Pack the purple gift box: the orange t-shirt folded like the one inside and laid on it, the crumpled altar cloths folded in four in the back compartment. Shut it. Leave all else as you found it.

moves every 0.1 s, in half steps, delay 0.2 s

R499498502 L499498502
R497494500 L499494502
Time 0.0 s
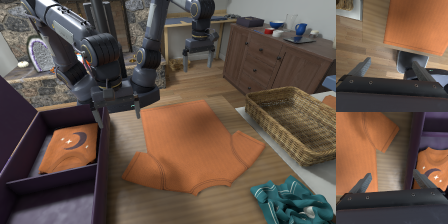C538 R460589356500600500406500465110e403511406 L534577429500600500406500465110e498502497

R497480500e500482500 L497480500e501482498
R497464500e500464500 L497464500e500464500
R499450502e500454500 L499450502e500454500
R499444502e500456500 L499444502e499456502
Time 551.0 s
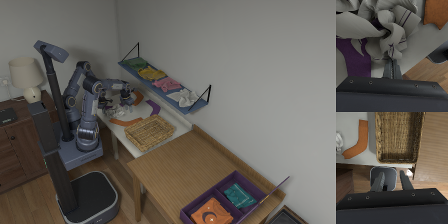C537 R440785632511599508573497432040e398691567 L364865729500600500477500403002e338734710

L506444499
L505442502
L505438502
L509434500500502500500
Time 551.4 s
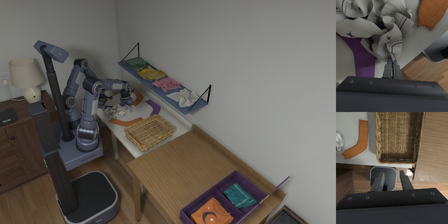C537 R440785632511599508573497432040e398691567 L364855730500600500477500403002e335726706

L511432499
L511428499
L511426499
L512424501
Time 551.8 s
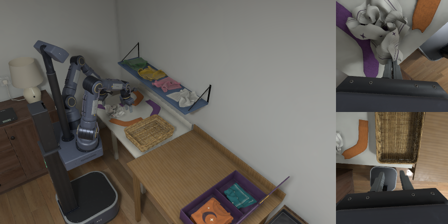C537 R440785632511599508573497432040e398691567 L366841730500600500476500403002e331718701

L514424502
L519422502502500499500
L522420500501498497500
L526418498501498497500
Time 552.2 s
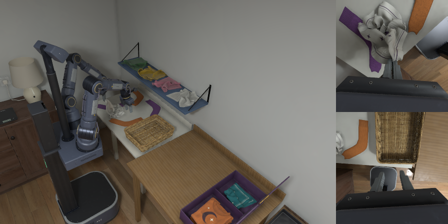C537 R440785632511599508573497432040e398691567 L369826731500600500476500403002e327710694

L530420496
L530418496504500498500
L529418495
L527418491501498497500
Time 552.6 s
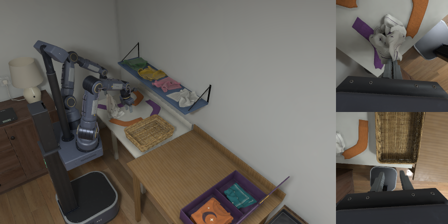C537 R440785632511599508573497432040e398691567 L375809731501600501477501403002e324705688

L526416489501498497500
L522420487503498496500
L520420486503498496500
L517418485503496496500
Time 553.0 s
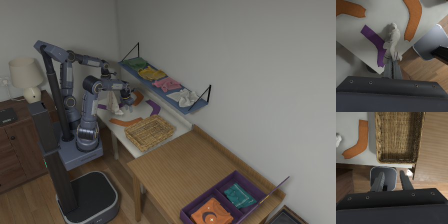C537 R440785632511599508573497432040e398691567 L380792729503600502478503403002e322701682

L516418483504496494500
L516420483504496494500
L514422484504496494500
L514426484504498496500
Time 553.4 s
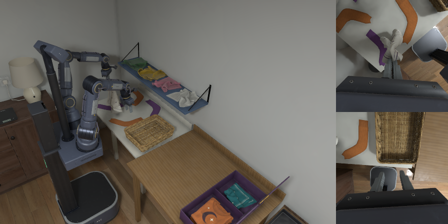C537 R440785632511599508573497432040e398691567 L384775726507600505481506402002e319698677

L514426484504498496500
L514430484504496496500
L513432487502496495500
L513436487502498495500
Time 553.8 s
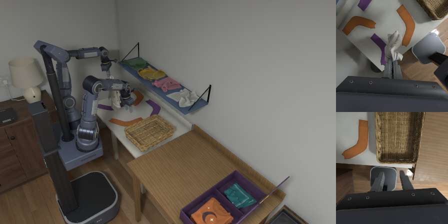C537 R440785632511599508573497432040e398691567 L387760723510599508483510402002e317697673

L513438485503498496500
L511442486504496496500
L511448486
L509450487503498496500
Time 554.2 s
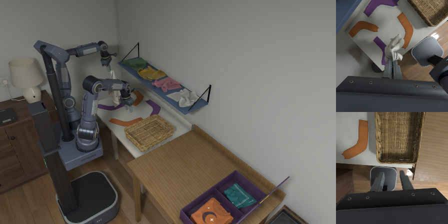C537 R440785632511599508573497432040e398691567 L390747721513599510485512402002e317696672

L510456488503498496500
L508460489
L505476493
hold
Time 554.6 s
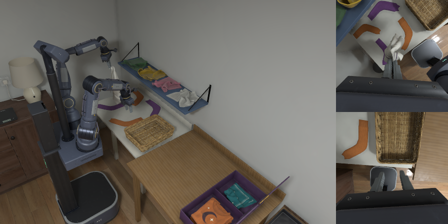C537 R440785632511599508573497432040e398691567 L392737719516598512488514402002e318696672

hold
hold
hold
hold
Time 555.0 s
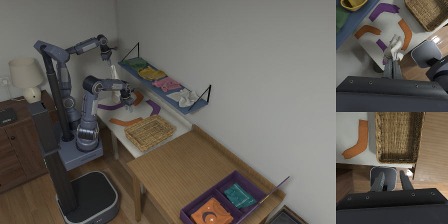C537 R440785632511599508573497432040e398691567 L393735718516598512488514402002e319696672

hold
hold
hold
hold
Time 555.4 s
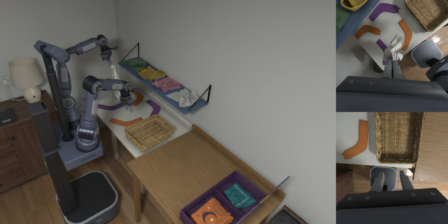C537 R440785632511599508573497432040e398691567 L393735718516598512488514402002e319696672

hold
hold
hold
hold
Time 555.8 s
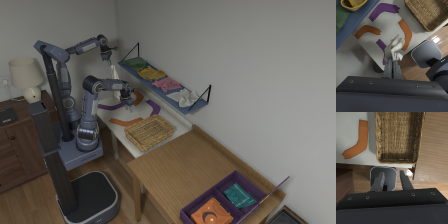C537 R440785632511599508573497432040e398691567 L393735718516598512488514402002e319696672

hold
hold
hold
hold
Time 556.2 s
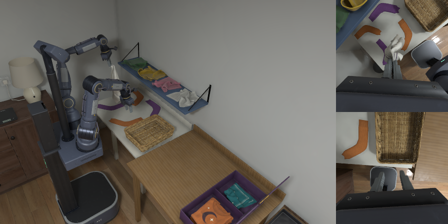C537 R440785632511599508573497432040e398691567 L393735718516598512488514402002e319696672

hold
hold
hold
hold
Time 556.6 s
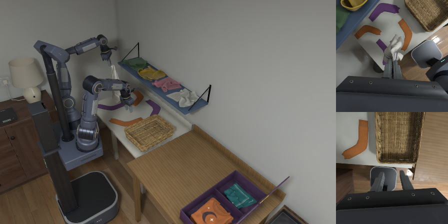C537 R440785632511599508573497432040e398691567 L393735718516598512488514402002e319696672

hold
B500499500
B500494500
L498498496 B500487500
L501496493502500499500 B500479500
B501472500
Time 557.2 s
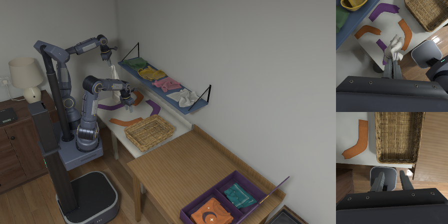C537 R440785631511599508573497432040e400691565 L393735718516598512488514402002e320696670

L500498496 B501465500
B501458500
B501452500
B501446500
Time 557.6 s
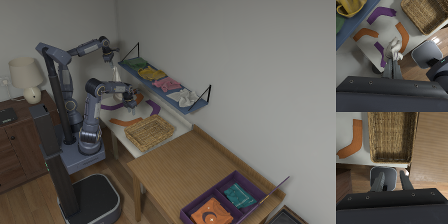C537 R449785621511599508573497432040e408691554 L402735707516598512488514402002e328696659

B501442500
B501437500
B501433500
B501431500
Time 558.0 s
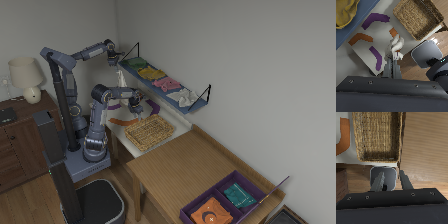C537 R463785603511599508573497432040e423691535 L415735689516598512488514402002e343696639

B502428500
B502426500
B501425500
B501426500
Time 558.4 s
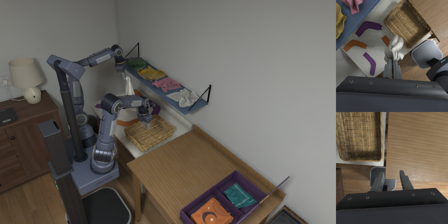C537 R481785579511599508573497432040e442691511 L434735666516598512488514402002e362696616

B501425500
B502427500
B502430500
B501433500
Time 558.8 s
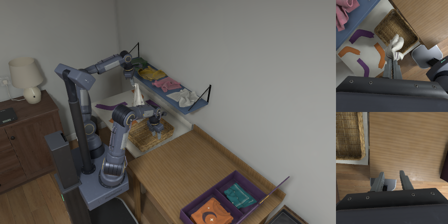C537 R500785554511599508573497432040e461691486 L453735641516598512488514402002e380696591

B501436500
B501442500
B501447500
B501453500
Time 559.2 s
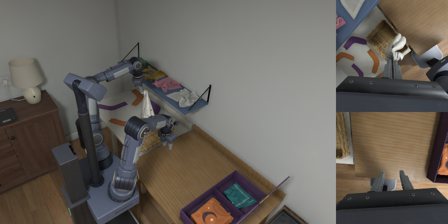C537 R517785532511599508573498432040e477691465 L470735618516598513488515402002e397696570

B501458500
B501465500
B500471500
B500480500
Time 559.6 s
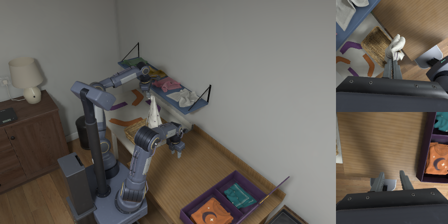C537 R529785517511599508573498432040e488691451 L482735603516598513488515402002e408696556

B500487500
B501494500
B509497500
B523495500
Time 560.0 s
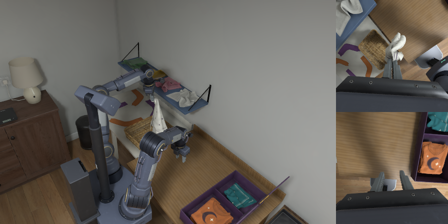C537 R534785511511599508573498432040e492691446 L487735597516598513488515402002e412696551

B537491500
B543490500
B539491499
B527494499
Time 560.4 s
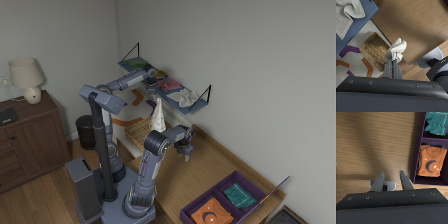C537 R543785516511599508573497432040e504691451 L496735602516598512488514402002e424696556

hold
hold
hold
hold
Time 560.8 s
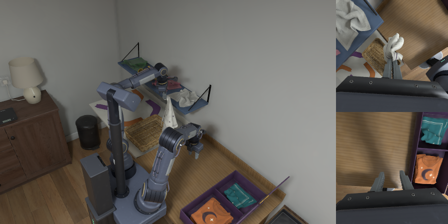C537 R553785519511599508573498432040e510691453 L506735606516598512488514402002e430696558

hold
hold
hold
hold
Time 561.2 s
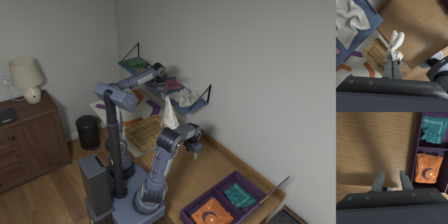C537 R552785519511599508573497432040e510691454 L506735606516598512488514402002e431696559

hold
hold
hold
hold
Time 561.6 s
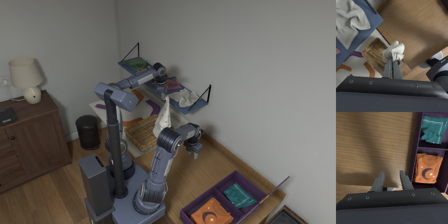C537 R552785519511599508573497432040e510691454 L505735605516598512488514402002e430696559

hold
hold
hold
hold
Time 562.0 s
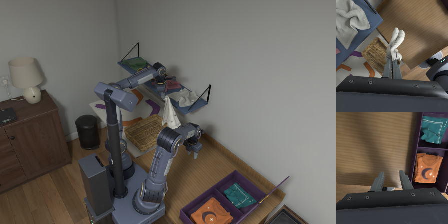C537 R552785519511599508573497432040e510691454 L505735605516598512488514402002e430696559

hold
hold
hold
hold
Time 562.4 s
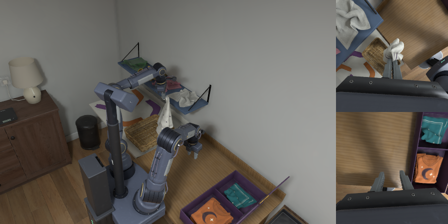C537 R552785519511599508573497432040e510691454 L505735605516598512488514402002e430696559

hold
hold
hold
hold
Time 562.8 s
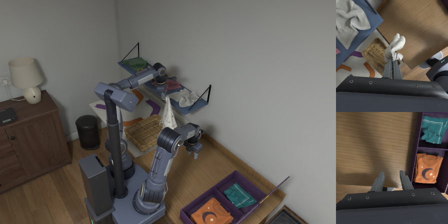C537 R552785519511599508573497432040e510691454 L505735605516598512488514402002e430696559

hold
hold
hold
hold
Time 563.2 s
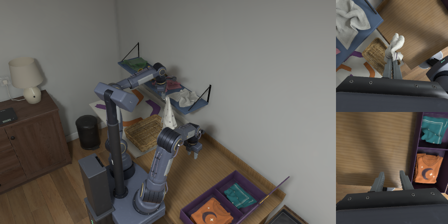C537 R552785519511599508573497432040e510691454 L505735605516598512488514402002e430696559

hold
hold
hold
hold
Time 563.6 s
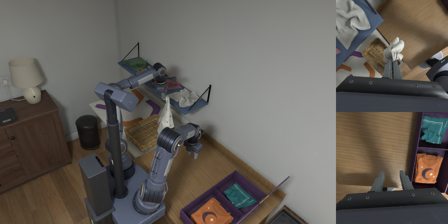C537 R552785519511599508573497432040e510691454 L505735605516598512488514402002e430696559

hold
hold
hold
hold
